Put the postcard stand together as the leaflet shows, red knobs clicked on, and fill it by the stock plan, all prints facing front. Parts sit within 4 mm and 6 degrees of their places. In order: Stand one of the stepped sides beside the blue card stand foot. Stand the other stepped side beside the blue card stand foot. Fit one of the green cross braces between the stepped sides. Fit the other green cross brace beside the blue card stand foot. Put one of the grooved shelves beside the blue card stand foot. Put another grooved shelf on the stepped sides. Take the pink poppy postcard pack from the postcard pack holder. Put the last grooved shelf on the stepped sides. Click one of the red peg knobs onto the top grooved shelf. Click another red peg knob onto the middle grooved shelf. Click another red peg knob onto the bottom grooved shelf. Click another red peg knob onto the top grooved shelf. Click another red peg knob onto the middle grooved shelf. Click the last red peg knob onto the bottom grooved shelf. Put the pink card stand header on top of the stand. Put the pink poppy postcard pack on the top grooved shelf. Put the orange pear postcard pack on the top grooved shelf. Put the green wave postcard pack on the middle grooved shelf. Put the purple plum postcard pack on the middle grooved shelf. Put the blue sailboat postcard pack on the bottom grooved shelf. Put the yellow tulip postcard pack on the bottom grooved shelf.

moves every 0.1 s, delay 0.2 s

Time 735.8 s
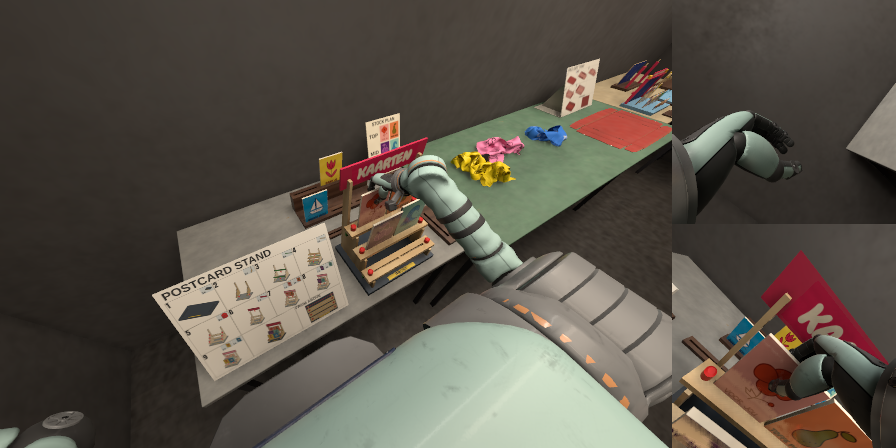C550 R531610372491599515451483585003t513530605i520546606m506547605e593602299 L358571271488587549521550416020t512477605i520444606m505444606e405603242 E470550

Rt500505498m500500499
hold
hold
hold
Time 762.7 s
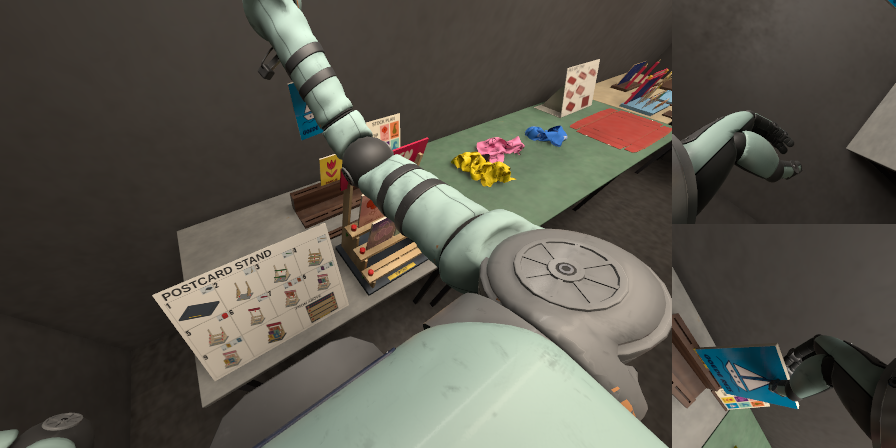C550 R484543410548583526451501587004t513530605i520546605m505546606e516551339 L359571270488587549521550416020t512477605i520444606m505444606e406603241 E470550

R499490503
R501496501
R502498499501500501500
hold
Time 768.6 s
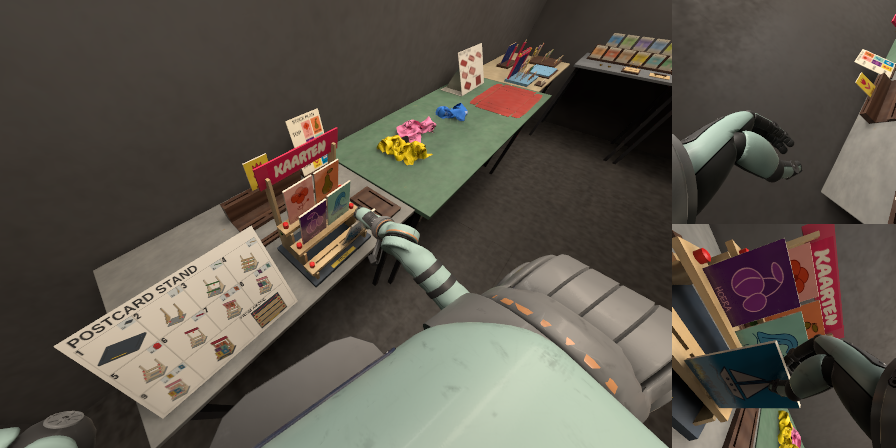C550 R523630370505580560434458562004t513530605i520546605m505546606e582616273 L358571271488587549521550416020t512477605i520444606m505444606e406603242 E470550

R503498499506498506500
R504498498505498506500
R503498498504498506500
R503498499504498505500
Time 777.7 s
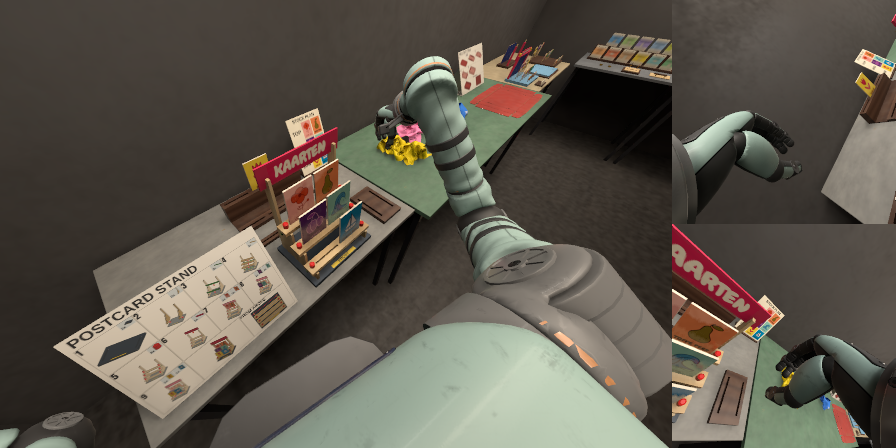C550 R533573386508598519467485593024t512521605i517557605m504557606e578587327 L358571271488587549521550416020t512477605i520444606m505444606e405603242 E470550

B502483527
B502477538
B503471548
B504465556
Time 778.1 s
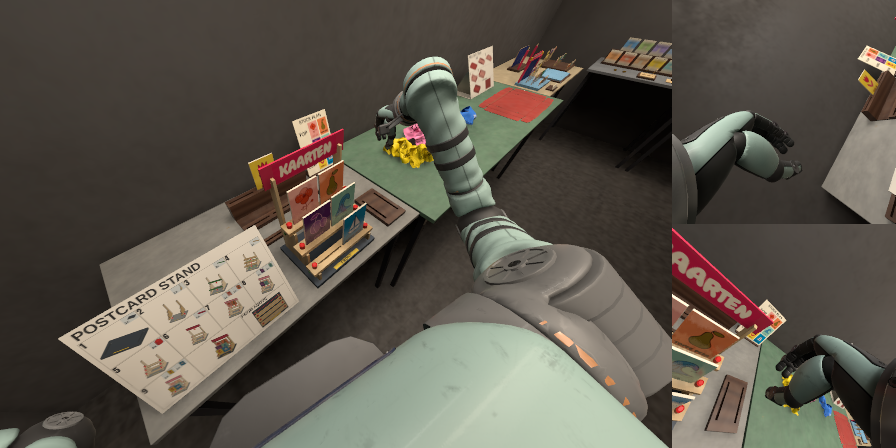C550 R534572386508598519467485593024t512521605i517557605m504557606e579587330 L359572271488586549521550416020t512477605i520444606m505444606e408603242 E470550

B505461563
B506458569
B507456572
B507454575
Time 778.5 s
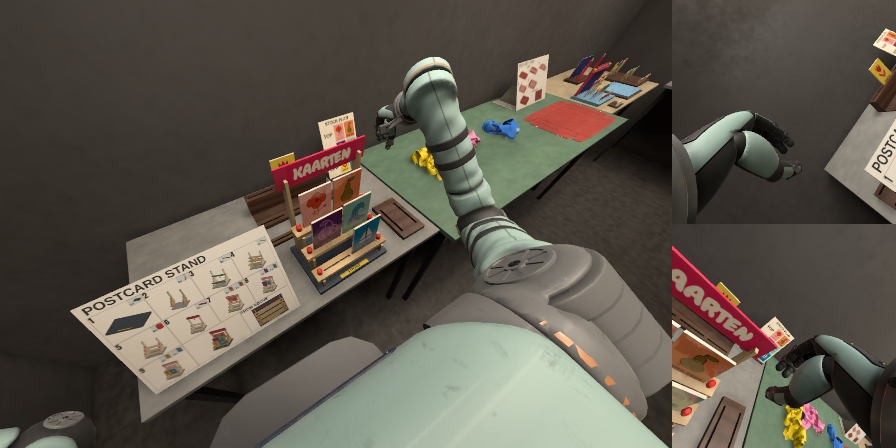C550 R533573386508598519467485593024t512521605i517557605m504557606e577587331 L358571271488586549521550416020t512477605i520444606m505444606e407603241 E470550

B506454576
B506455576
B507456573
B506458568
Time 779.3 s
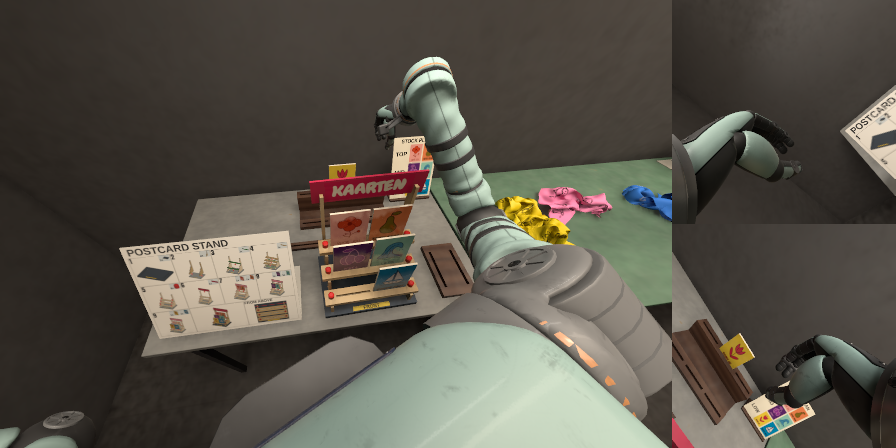C550 R533573386508598519467485593024t512521605i517557605m504557606e577587329 L358571271488587549521550416020t512477605i520444606m505444606e406603241 E470550

B502484525
B501491514
hold
hold
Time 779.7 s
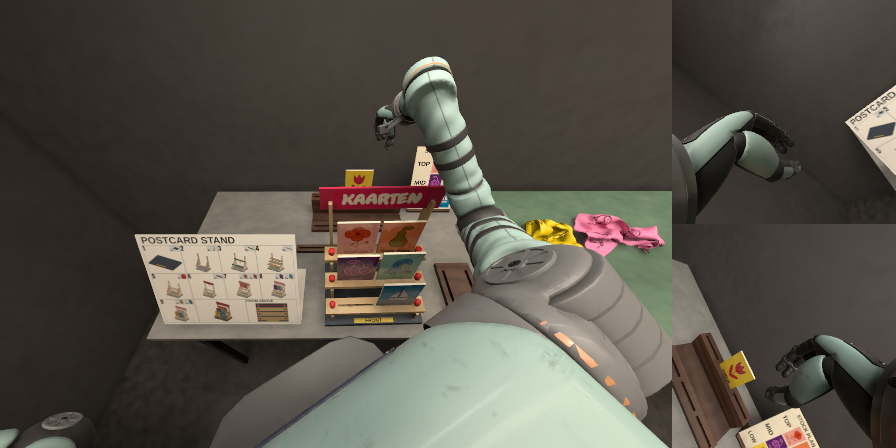C550 R533573386508598519467485593024t512521605i517557605m504557606e577587327 L358571270488587549521550416020t512477605i520444606m505444606e405603241 E470550

hold
hold
hold
hold
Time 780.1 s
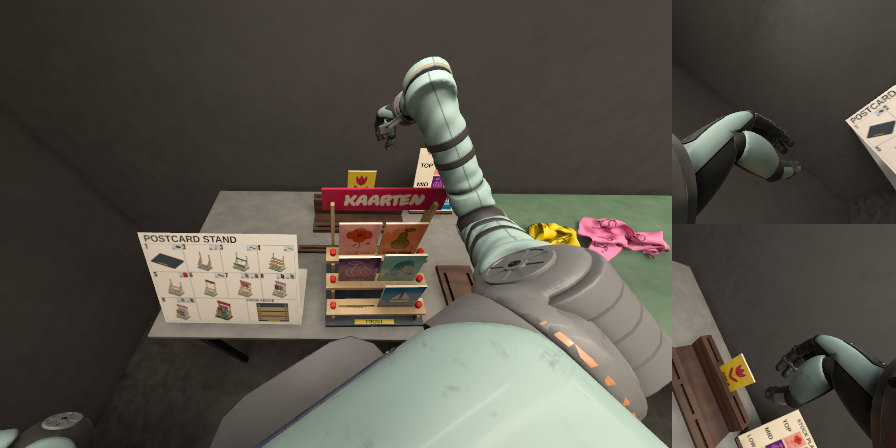C550 R533572386508598519467485593024t512521605i517557605m504557606e579587327 L359571271488587549521550416020t512477605i520444606m505444606e406603242 E470550

R500484500497504499500
R497466499494507497500e509450524
R494455497492510495500e520419525
R493450495490512494500e519401518
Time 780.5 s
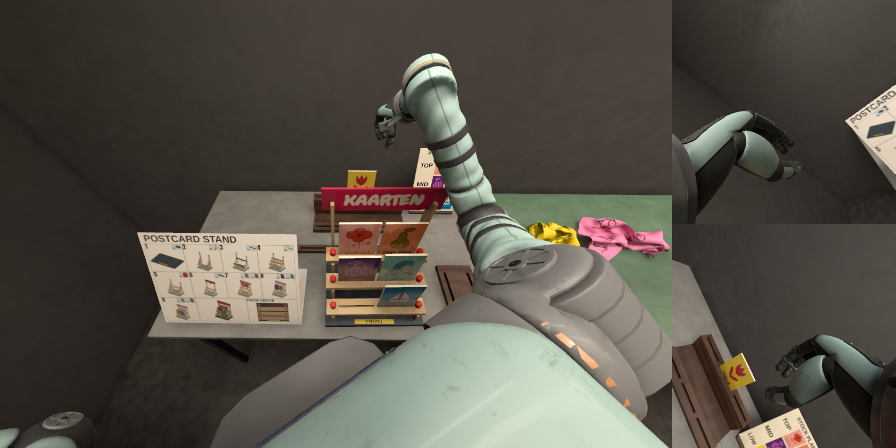C550 R532568386510598515470488595024t512521605i517557605m504557606e580576332 L358571271488587549521550416020t512477605i520444606m505444606e405603241 E470550

R493449493489514494500e505401510 Le501499501
R492452491488515495500e490415504
R489456491489515495500e480427500
R486460490490515495500e474436497
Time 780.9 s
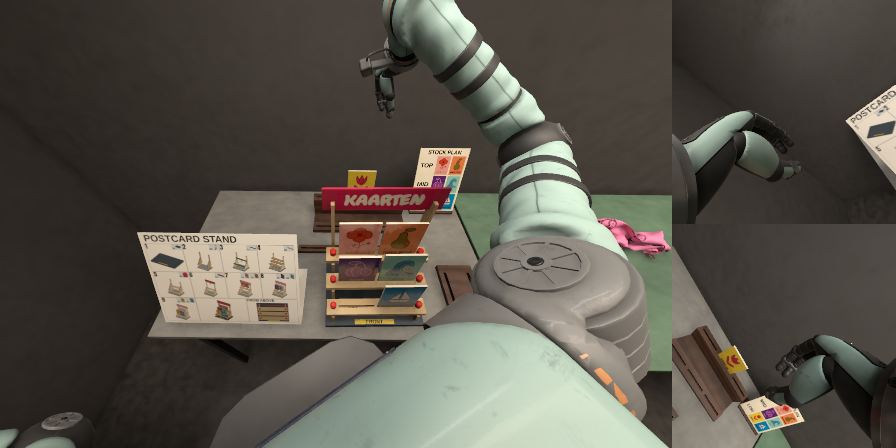C550 R530548384521598497489506599024t512521605i517557605m504557606e582535338 L359571271488587549521550416020t512477605i520444606m505444606e405603241 E470550

R484463490490515496500e470443494
R483466491491515495500e466447490
R483473493491515495500e462454489
R485481498492515496500e461465490
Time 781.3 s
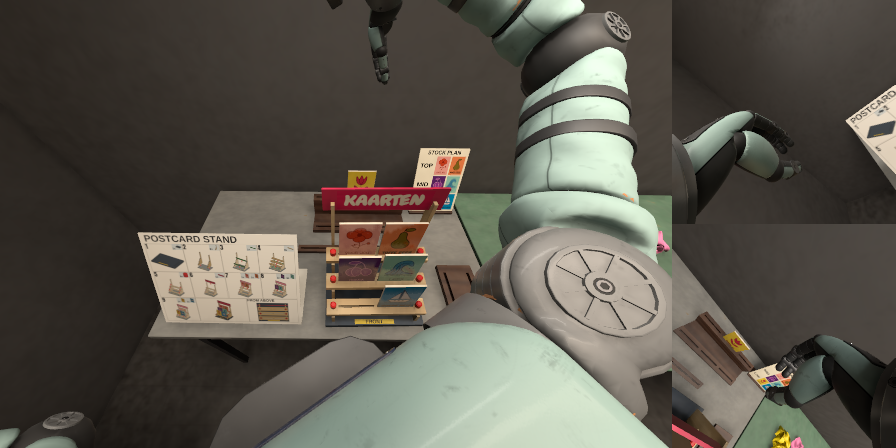C550 R523531380525594475513522597024t512521605i517557605m504557606e569509335 L359571271488587549521550416020t512477605i520444606m505444606e406603242 E470550

R489497512496514497500e464483497
R495515526499511499500e471503506
R502528533501506501500e484518513
R507537535503501503500
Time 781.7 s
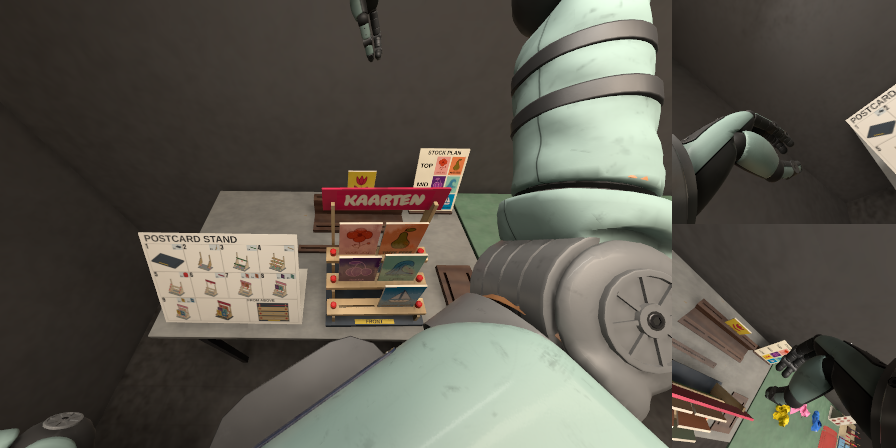C550 R517527382523589461536530588024t512521605i517557605m504557606e554500334 L359571271488586549521550416020t512477605i520444606m505444606e406603242 E470550

R511542534505499503500
R512544532506498504500
R511544529506496504500
R509545526506495504500
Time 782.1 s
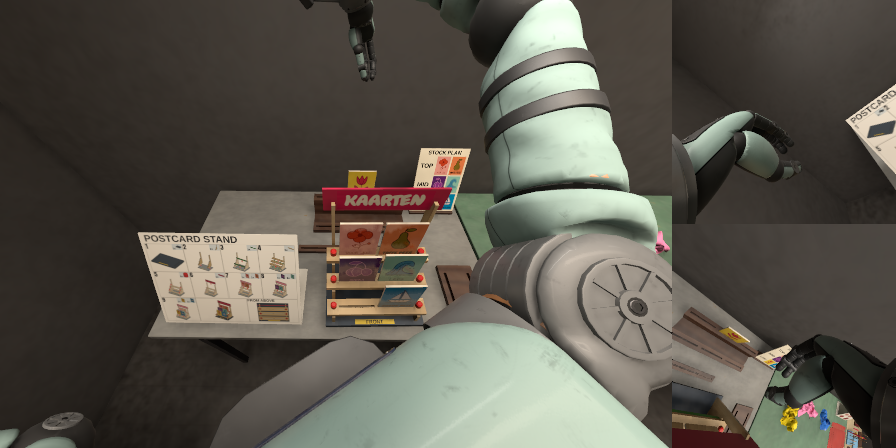C550 R519543397518591464537528588024t512521605i517557605m504557606e555513340 L359571270488587549521550416020t512477605i520444606m505444606e406603241 E470550

R509546524507495504500
R509547524507494505500
R508549522507494505500
R508550520507494505500
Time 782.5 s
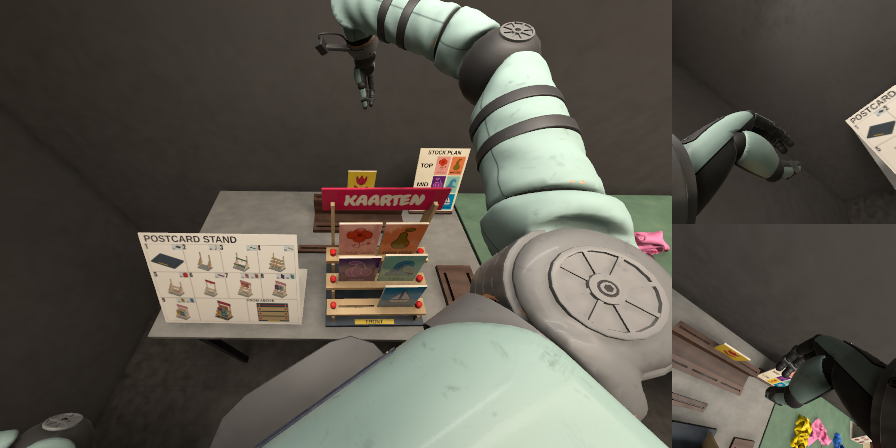C550 R523564410514595473530522593024t512521605i517557605m504557606e559526344 L359571271488587549521550416020t512477605i520444606m505444606e406603241 E470550

R508550517508493505500
R507551514508492505500
R506552512508492505500
R505552510508492505500
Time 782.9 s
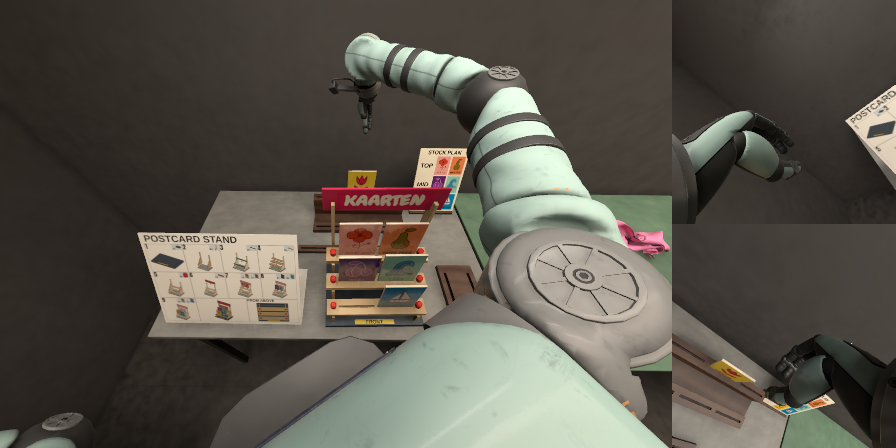C550 R526586419510598483520515597024t512521605i517557605m504557606e564538344 L359571270488587549521550416020t512477605i520444606m505444606e406603241 E470550

R504551506508492506500
R504549504508492506500
R503539501506493504500
R502527499505495503500
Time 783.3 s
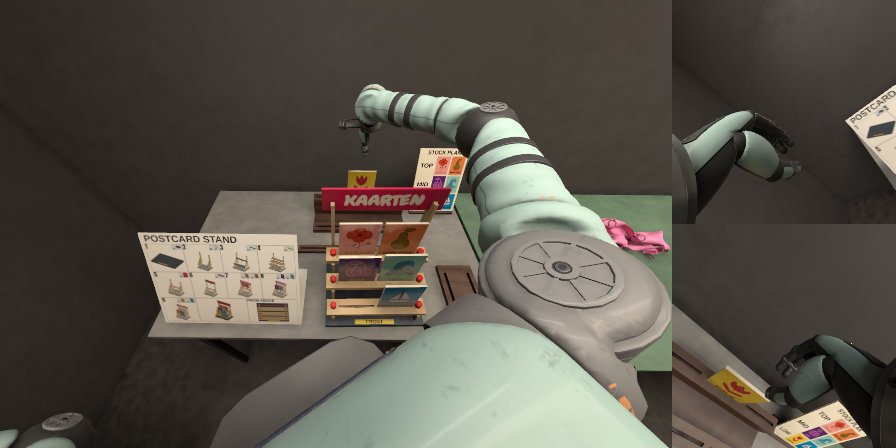C550 R527609424503600495508505600024t512521605i517557605m504557606e568550344 L359571271488587549521550416020t512477605i520444606m505444606e406603241 E470550

R501514498
R500504498
hold
hold
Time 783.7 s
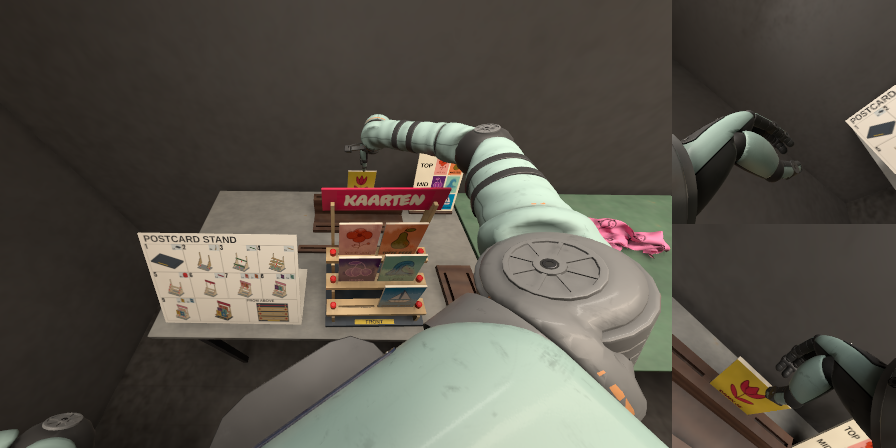C550 R528620425500600500502500600024t512521605i517557605m504557606e569554343 L359571271488587549521550416020t512477605i520444606m505444606e405603241 E470550

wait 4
R500498498
hold
R500498498
hold
hold
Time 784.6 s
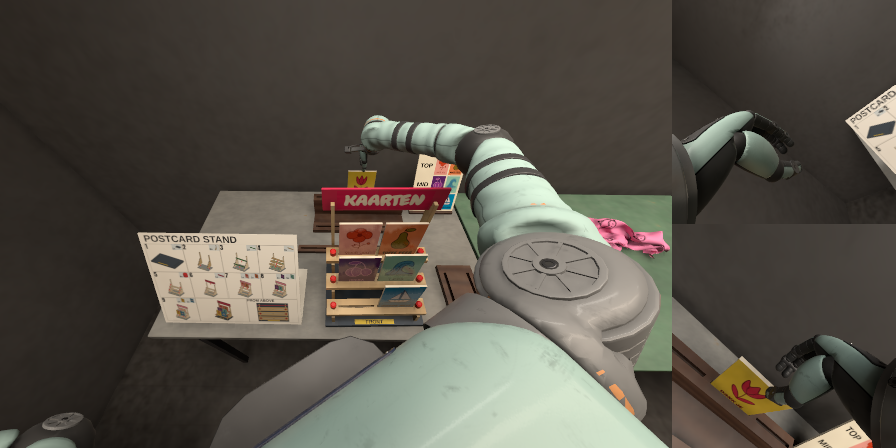C550 R527620424500600500502500600024t512521605i517557605m504557606e569554343 L359571271488587549521550416020t512477605i520444606m505444606e405603241 E470550

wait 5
R500509498t501503500i503499500m502497500
R499519498500499500500i502500500m502498499
R499522499t501508498i502497499m501496498
R499521499t500501500i501500500m500499500
R500520498t500504499i500498500m500498500
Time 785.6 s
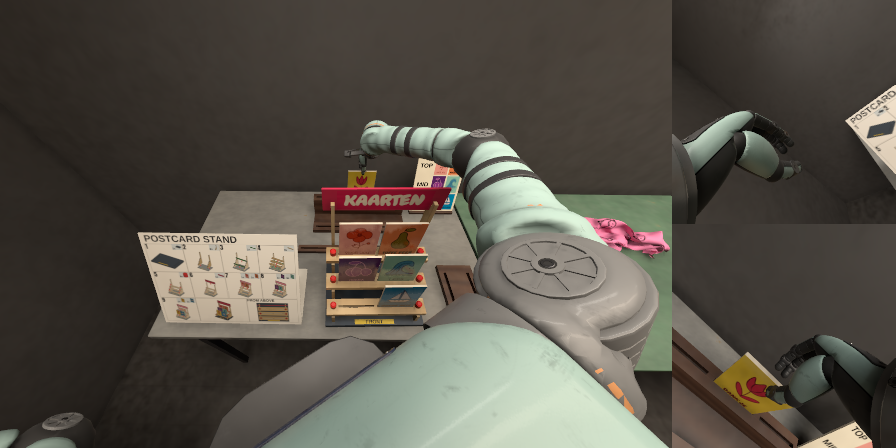C550 R527625424500600500501500600020t513523605i520557605m505555605e567558343 L359571271488587549521550416020t512477605i520444606m505444606e405603241 E470550

R501517498500500500500t500505499i500497500m500497500
R501509498t500499500i500501500m501500500
Rt500497501i500499500m500502500
R500498499
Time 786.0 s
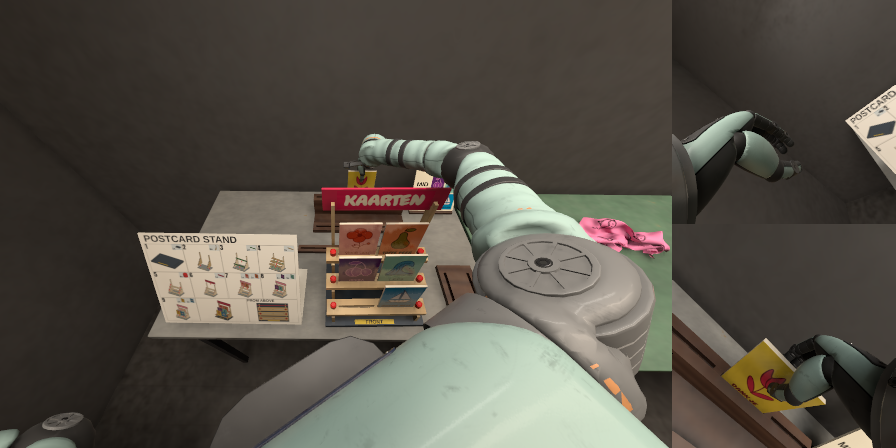C550 R527634424500600500501500600012t513528603i520554605m505552605e565563342 L359571271488587549521550416020t512477605i520444606m505444606e406603241 E470550

Ri500499500
Rt500502500i500498500m500497500
Rt500505500i500496500m500496500
Rm500496500
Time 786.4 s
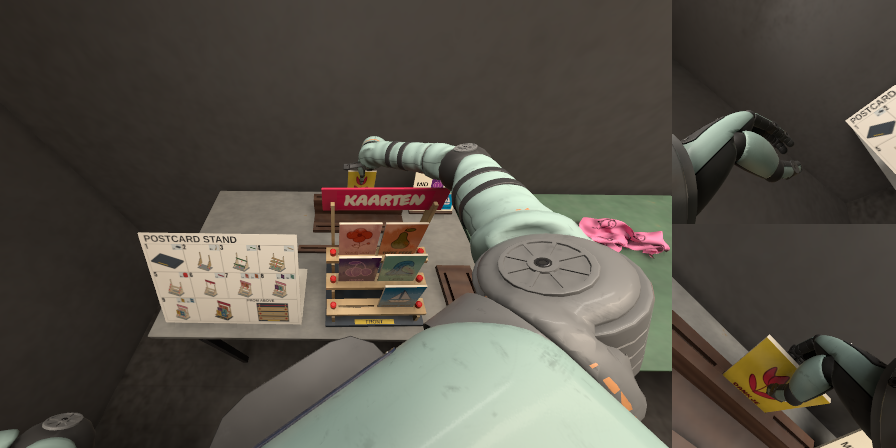C550 R527635424500600500501500600017t513525604i520554605m505554605e564563343 L359571271488587549521550416020t512477605i520444606m505444606e405603241 E470550

Rt500504500i500496500m500495500
Rt500504500i500496500m500496500
Rt500504500i500496500m500495500
Rt500504500i500495500m500495500
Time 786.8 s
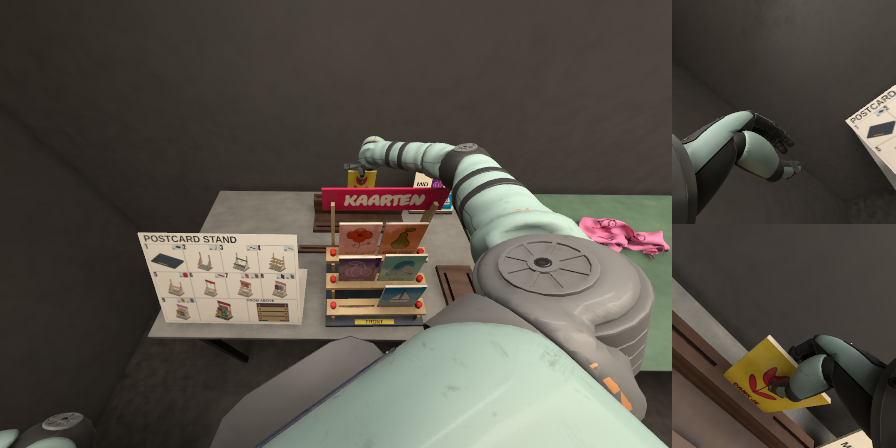C550 R527635424500600500501500600006t513530604i520549605m505549605e564563342 L359571271488587549521550416020t512477605i520444606m505444606e406603241 E470550

Rt500499500i500495500m499500500
Rt500503499i500499500m500499500
Rt500504498m500499499
R500498499t500506498i499500499m500498499
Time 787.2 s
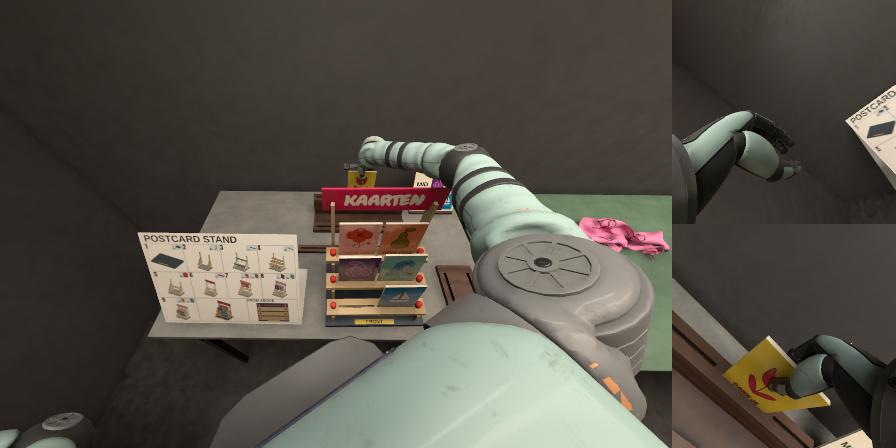C550 R527634424500600500501500600004t513530605i520546606m505547605e564563343 L359571271488587549521550416020t512477605i520444606m505444606e406603241 E470550

R500493499t500505499
R500488499i499498499
R501483498
R501480498e504487502
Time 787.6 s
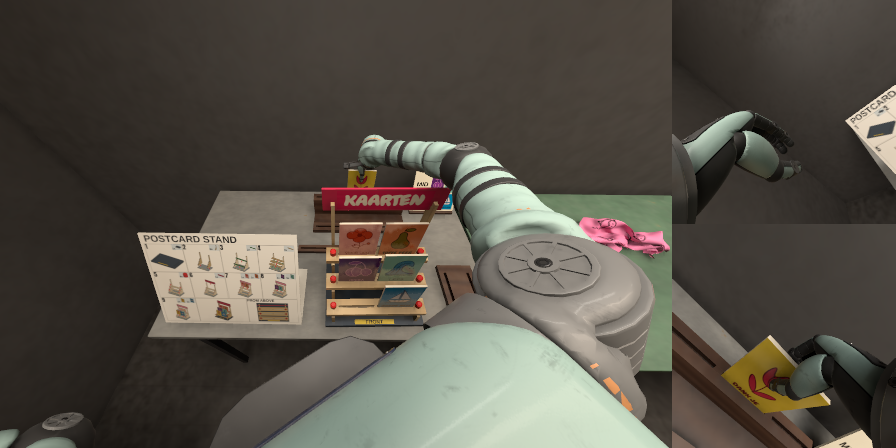C550 R527632424500600500501500600003t513531605i520547605m505547605e565561342 L359571271488587549521550416020t512477605i520444606m505444606e406603241 E470550

R500480498
R500482499
R500489499
hold
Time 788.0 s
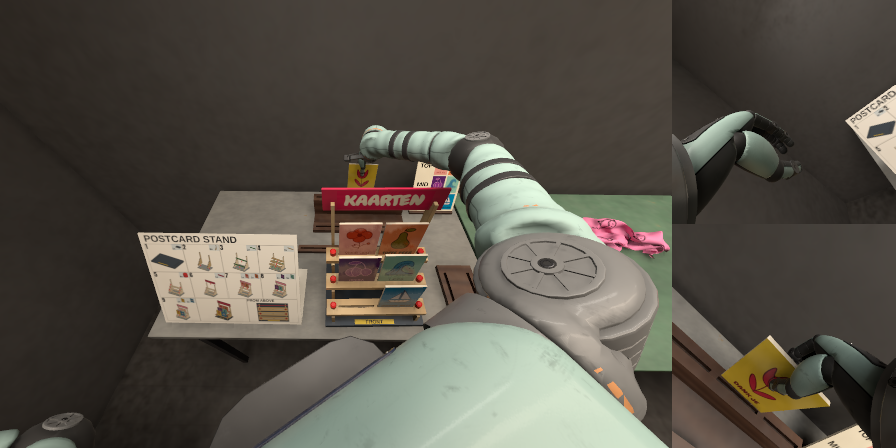C550 R527625424500600500501500600003t513532605i520547605m505547605e568556343 L359571271488587549521550416020t512477605i520444606m505444606e405603241 E470550

hold
hold
R499484494502501501500
R498468488505502503500
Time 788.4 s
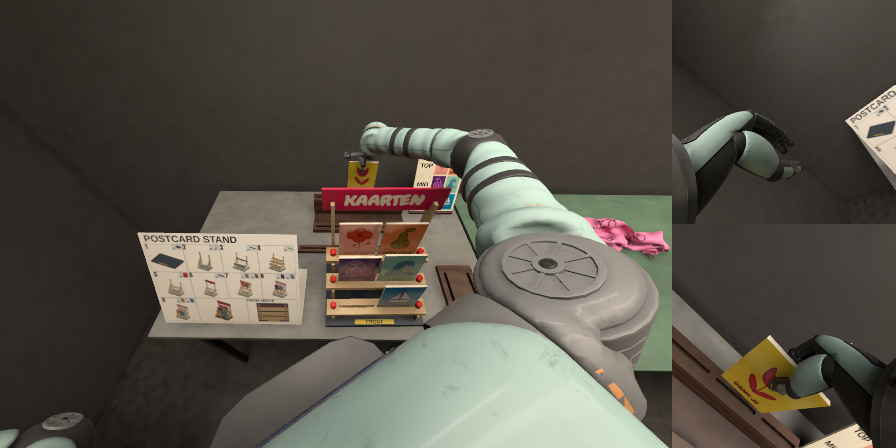C550 R527624424500600500501500600003t513532605i520547605m505547605e568556343 L359571271488587549521550416020t512477605i520444606m505444606e406603241 E470550

R497459481506501503500
R494454476505500503500
R492451476505498503500
R492450478504497502500
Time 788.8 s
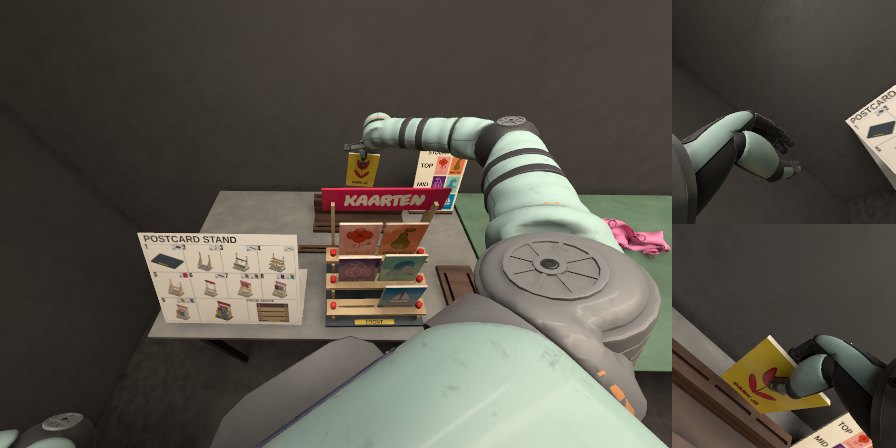C550 R525608417496600508503492600003t513532605i520547605m505547605e578547340 L359571270488587549521550416020t512477605i520444606m505444606e405603241 E470550

R492450481503496501500
R493449484503495501500
R494447487503495501500e509476492
R496446489502495500500
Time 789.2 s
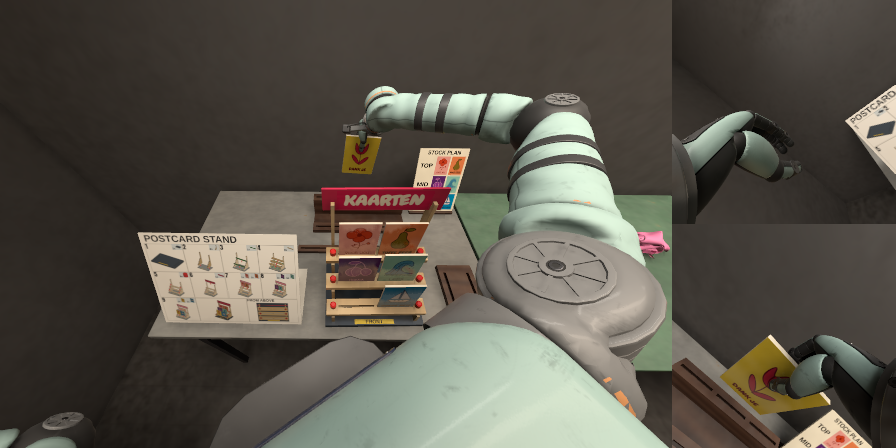C550 R521586410493599514497485599003t513532605i520547605m505547605e586537336 L359571271488587549521550416020t512477605i520444606m505444606e406603241 E470550

R499445491501494500500
R500446492501493500500
R503448494500493499500
R505451495499493498500
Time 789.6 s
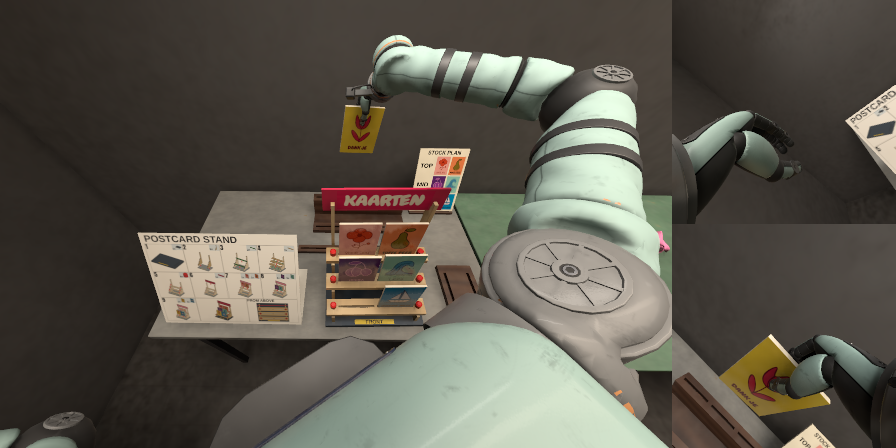C550 R520563406491598516488483598003t513532605i520547605m505547605e588528333 L359571271488587549521550416020t512477605i520444606m505444606e406603242 E470550

R504465496498493498500
R503479497497494498500
R502489499
hold
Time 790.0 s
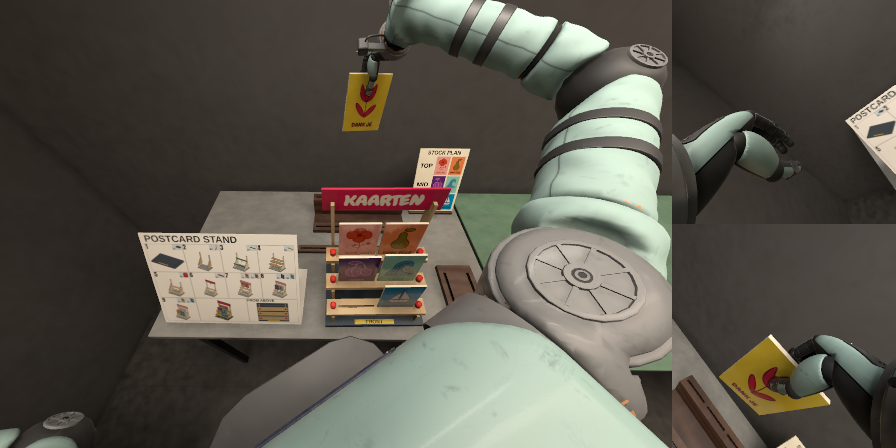C550 R522548405493599512478486597003t513532605i520547605m505547605e588524332 L358571271488587549521550416020t512477605i520444606m505444606e406603242 E470550

hold
R500499498
hold
hold
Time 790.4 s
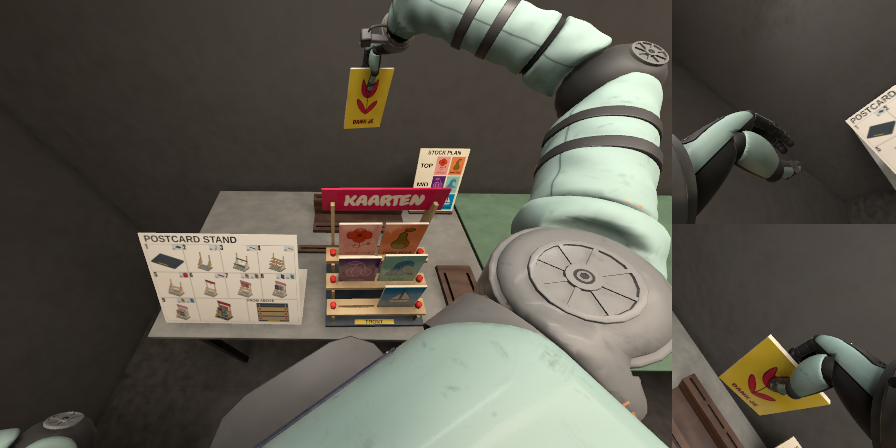C550 R522547405493599512478487597003t513532605i520547605m505547605e588523332 L358571271488587549521550416020t512477605i520444606m505444606e406603241 E470550

B500502498
B500507490
B500515479
B499523468
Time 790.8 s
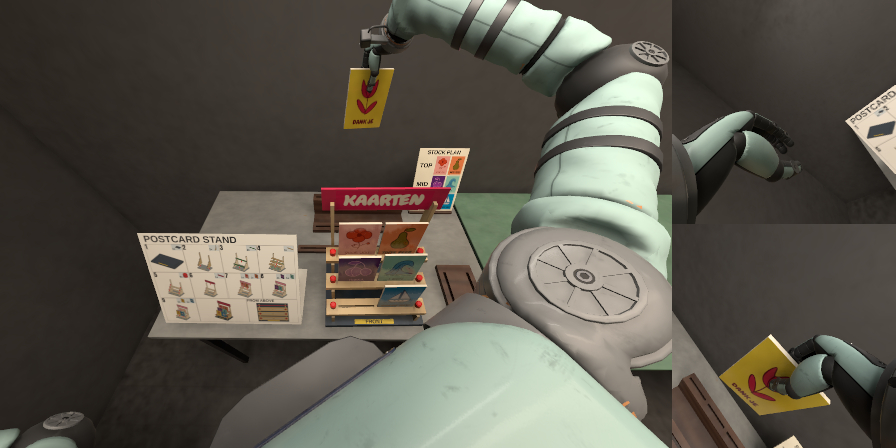C550 R522548405493599512478487597003t513532605i520547605m505547605e587523331 L358571271488587549521550416020t512477605i520444606m505444606e405603241 E470550

B499530457
B500536448
B500541441
B500546434
